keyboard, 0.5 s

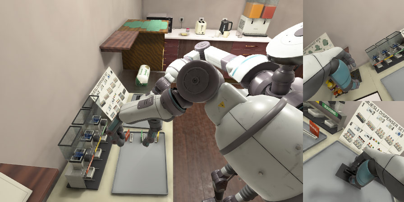R -36 830 1009, -1 100 0, -100 -1 7, 15, tips 21 40 153, 33 77 154, 9 74 154. L -47 375 326, -16 99 0, 99 16 -3, 50, tips 21 -23 153, 34 -93 154, 9 -93 154. Base. Camera 867, 0 59 81, 100 -1 0

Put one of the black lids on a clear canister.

R> a2 r29 s11 x5 thumb 0 3 -2 index 0 -4 1 middle 0 0 -1
